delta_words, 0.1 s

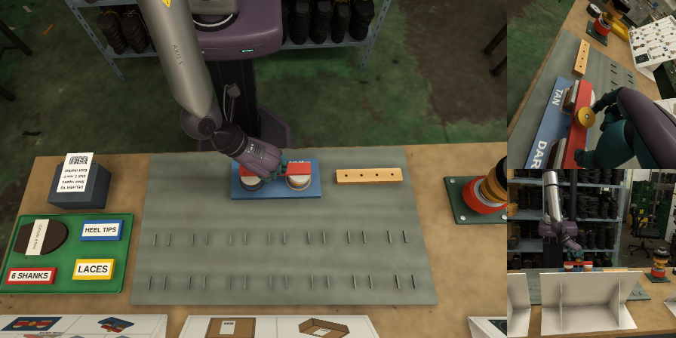R -13 668 289, 0 100 1, 97 0 -25, 38, tips 15 13 124, 16 88 126, 7 44 74, -10 40 66, -21 39 60. Base. Camera 1634, -6 92 39, 100 7 0

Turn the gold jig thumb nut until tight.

R left 27 down 1 away 3 tipaway 0 close 2t500500500i498493500m500500500r500500500l500500500 B500500500
